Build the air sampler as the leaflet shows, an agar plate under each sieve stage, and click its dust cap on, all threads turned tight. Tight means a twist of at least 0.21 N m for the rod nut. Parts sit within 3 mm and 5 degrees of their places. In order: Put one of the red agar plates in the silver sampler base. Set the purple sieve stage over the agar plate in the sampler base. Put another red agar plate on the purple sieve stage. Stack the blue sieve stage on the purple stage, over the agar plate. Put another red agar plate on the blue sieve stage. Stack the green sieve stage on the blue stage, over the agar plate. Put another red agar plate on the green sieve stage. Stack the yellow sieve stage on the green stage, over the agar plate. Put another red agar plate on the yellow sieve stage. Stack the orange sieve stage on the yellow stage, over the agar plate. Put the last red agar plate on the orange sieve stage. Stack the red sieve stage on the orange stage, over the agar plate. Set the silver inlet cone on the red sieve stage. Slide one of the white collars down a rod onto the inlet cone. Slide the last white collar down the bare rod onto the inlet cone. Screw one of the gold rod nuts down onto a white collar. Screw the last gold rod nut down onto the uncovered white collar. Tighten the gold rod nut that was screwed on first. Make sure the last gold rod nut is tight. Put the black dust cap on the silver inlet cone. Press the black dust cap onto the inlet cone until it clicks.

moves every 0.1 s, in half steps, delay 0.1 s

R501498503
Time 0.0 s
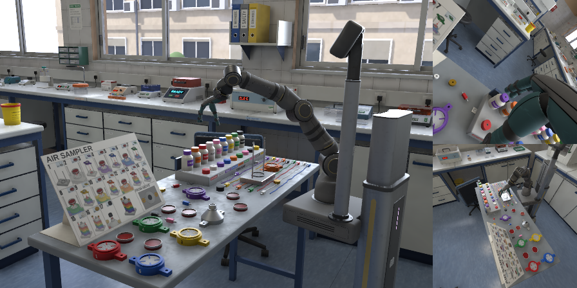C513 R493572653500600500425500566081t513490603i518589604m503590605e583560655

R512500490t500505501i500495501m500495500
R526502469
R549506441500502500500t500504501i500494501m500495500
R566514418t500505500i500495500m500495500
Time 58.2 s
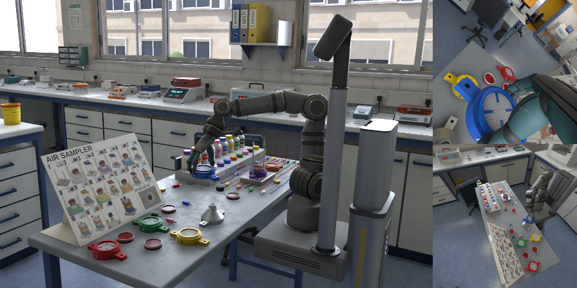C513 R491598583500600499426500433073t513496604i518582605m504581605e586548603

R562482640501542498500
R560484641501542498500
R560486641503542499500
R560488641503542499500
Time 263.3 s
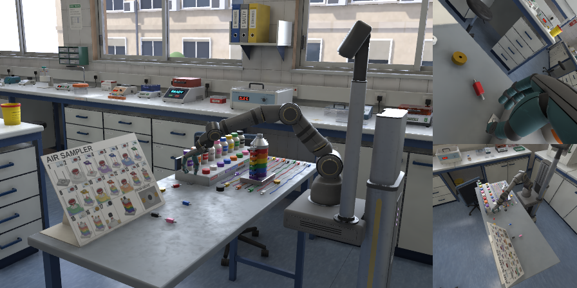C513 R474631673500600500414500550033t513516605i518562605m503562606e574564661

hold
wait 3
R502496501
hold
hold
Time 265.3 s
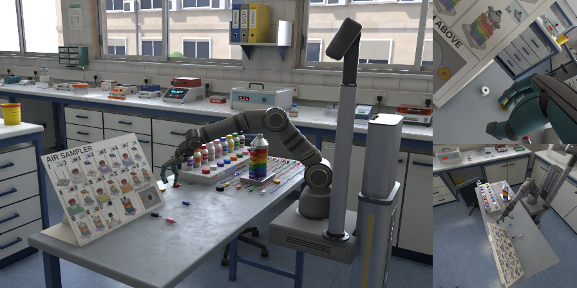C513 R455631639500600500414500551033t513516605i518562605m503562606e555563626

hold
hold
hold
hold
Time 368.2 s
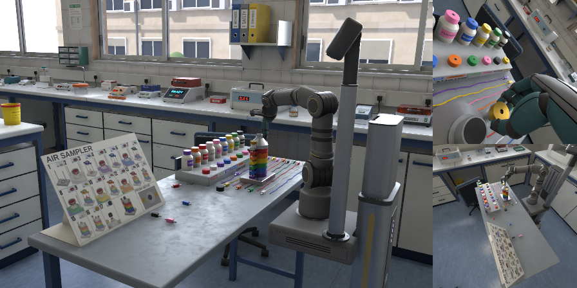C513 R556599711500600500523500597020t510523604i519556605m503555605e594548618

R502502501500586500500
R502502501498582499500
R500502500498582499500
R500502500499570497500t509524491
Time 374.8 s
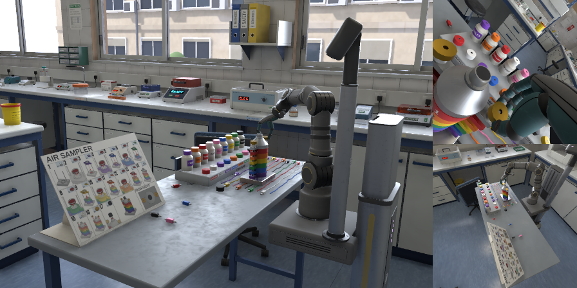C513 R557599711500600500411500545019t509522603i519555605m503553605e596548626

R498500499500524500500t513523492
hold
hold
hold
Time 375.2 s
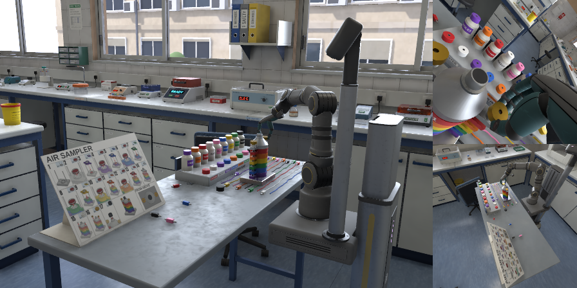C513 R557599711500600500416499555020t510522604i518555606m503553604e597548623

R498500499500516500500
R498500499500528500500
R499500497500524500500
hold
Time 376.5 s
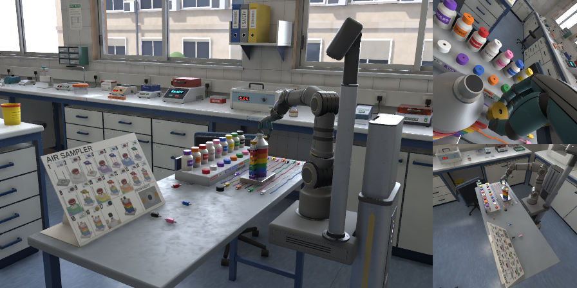C513 R557599711499600500433499574020t513522604i517555606m503553604e598548619

hold
R498500499498518499500
R498500499498532499500
R498500499500530500500
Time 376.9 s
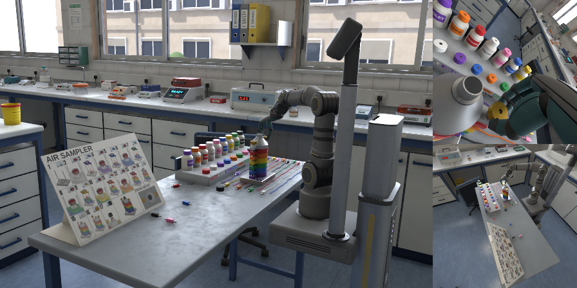C513 R557599711500600500437500578020t513522604i517556606m503553604e598548618

hold
hold
hold
R498500499498518499500t509523492m501496499
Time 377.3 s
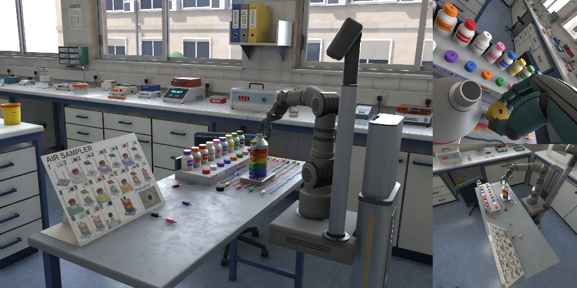C513 R557599711499600500445499584020t513521604i517556606m503553604e599548617

R498500499498532499500
R498500499500530500500
hold
hold
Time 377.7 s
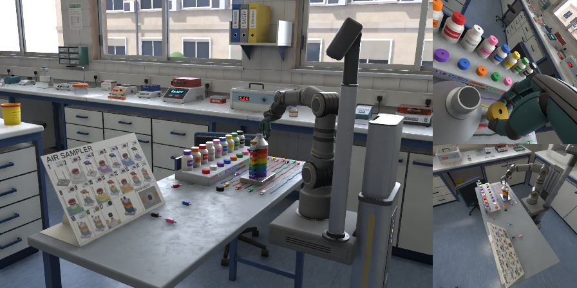C513 R557599711499600500458500591020t513521604i517556606m503553605e598548616

hold
R498500499498518499500e489500494
R498500499498532499500
R498500499501530498500
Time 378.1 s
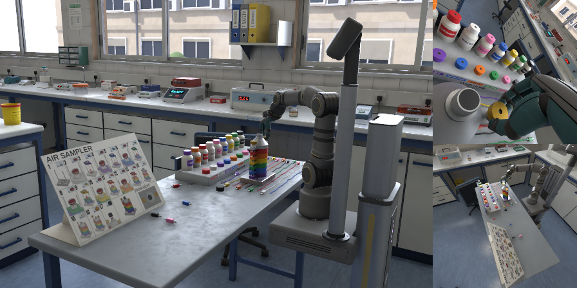C513 R557599711499600500463500593020t513521604i517556606m503553605e598548615

hold
R498500499500506500500
hold
hold
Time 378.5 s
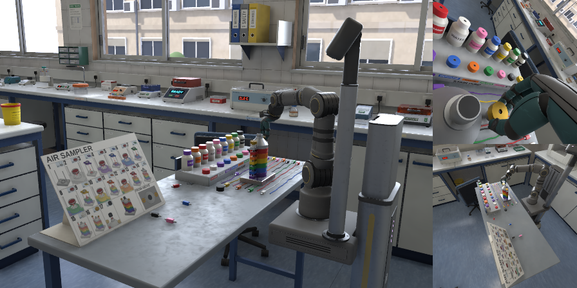C513 R557599711500600500472500596020t513521604i517556606m503553605e597548614

R498500499500504500500
R498500499500516500500
R498500499500528500500
R498500499498526499500
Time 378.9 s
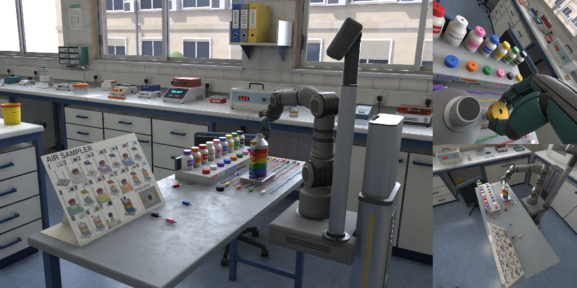C513 R557599711500600501477499597020t513522604i517556606m503553605e597548614

hold
hold
hold
R498500499500516500500
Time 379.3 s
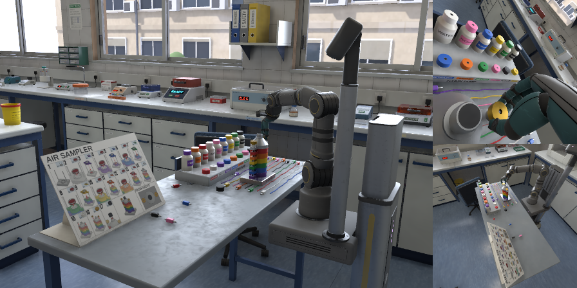C513 R557599711500600500485500599020t513522604i517556606m503553605e596548614

R498500499500528500500
R498500499500526500500
hold
hold
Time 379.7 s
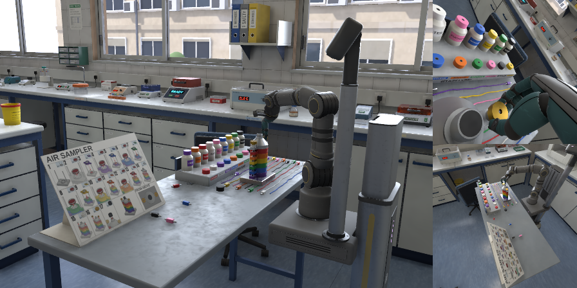C513 R557599711500600500497500600020t513522604i518556606m503554605e595548615

hold
R498500499500514500500
R498500499500526500500
R498500499500526500500
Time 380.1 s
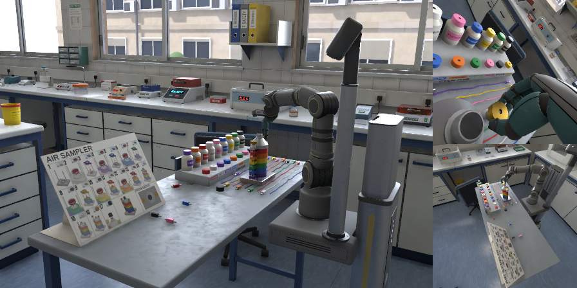C513 R557599711500600501502499600020t513522604i518556606m503554605e595548615

hold
hold
hold
R498500499498514499500
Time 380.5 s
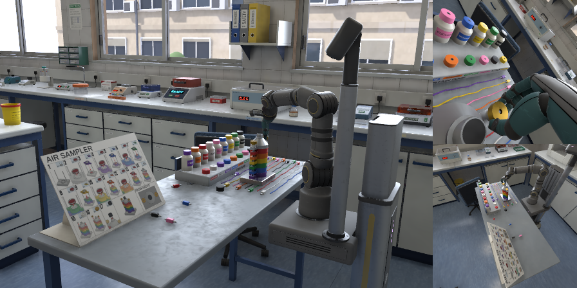C513 R557599711500600501510499599020t513522604i518556606m503554605e595548616

R498500499498526499500
R498500499500524500500
R498500499500514500500
hold
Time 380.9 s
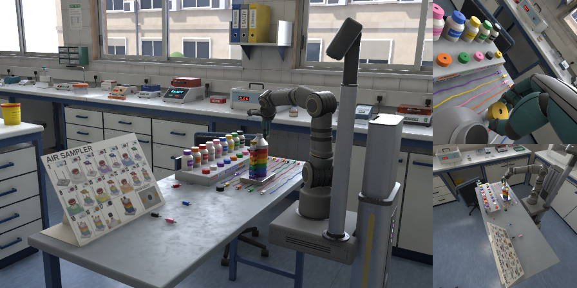C513 R557599711500600501521499598020t512522604i518556606m503554605e594548617

hold
R498500499500516500500
R498500499500528500500
R497500501500526500500
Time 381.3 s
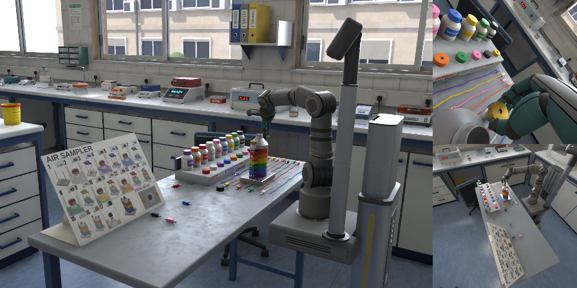C513 R557599711500600501529499596020t512522604i518556606m503554605e594548618

hold
hold
hold
R498500499497514501500
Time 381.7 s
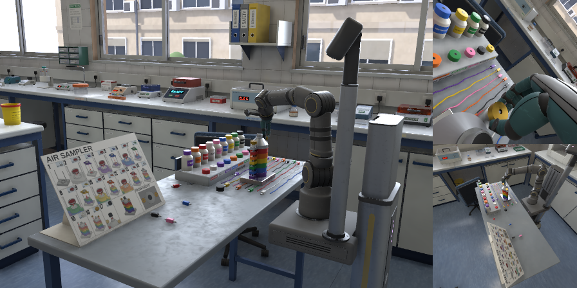C513 R557599711500600501534499594020t512522604i518556606m503554605e593548620

R498500499497526501500
R498500499500524500500
R498500499500514500500
hold
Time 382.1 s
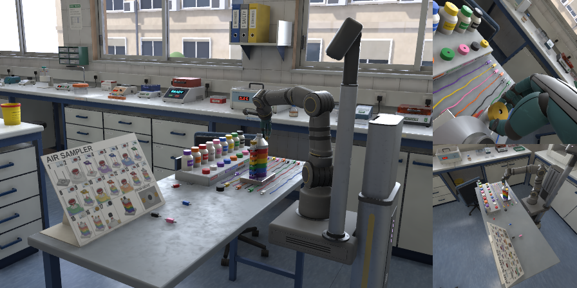C513 R557599711500600501544499590020t512522604i518556606m503554605e593548622

hold
R498500499498516499500
R498500499500528500500
R497500501500526500500
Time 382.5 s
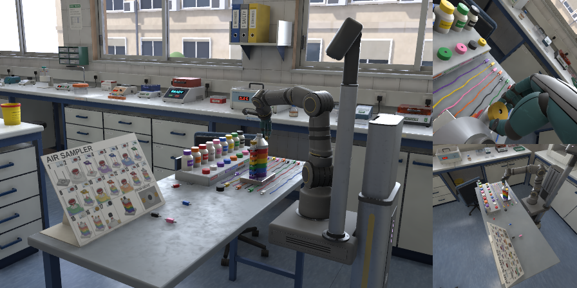C513 R557599711500600500549500587020t512522604i518556606m503554605e593548622

hold
hold
hold
R498500499500516500500
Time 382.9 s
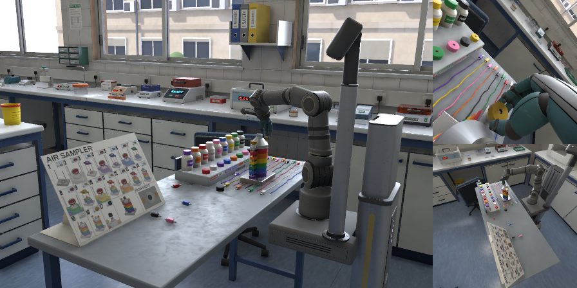C513 R557599711500600501555500583020t511522604i518556606m503554605e592548625

R498500499500526500500
R498500499498524499500
hold
hold
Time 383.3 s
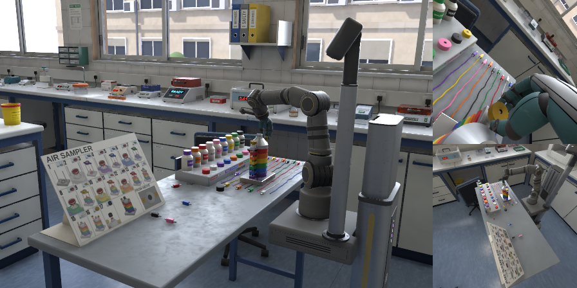C513 R557599711500600500564500577021t511522604i518556606m503554605e591549627

R498500499500504500500t513523492i499481493m500493498
hold
hold
R497500501t510518495i498485495m500495498
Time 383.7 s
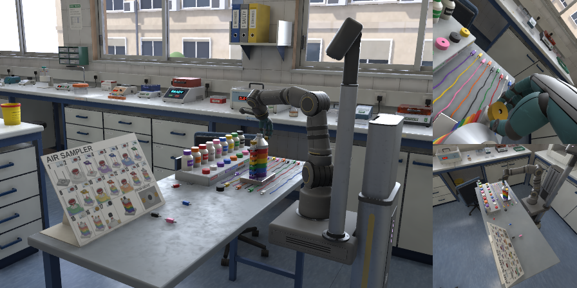C513 R557599711500600501565499576021t510521604i519556606m503554606e591549628

R497498501t504506499i499495499m500498500
Rt500499500i500501500m500501500
R497494501500500500500i500501500m500502500
R498478499500488500500t501498500i500502500
R500460500500472500500t501498500i500502500m500502500
R502442501500450500500t501495500i500506499m500506499
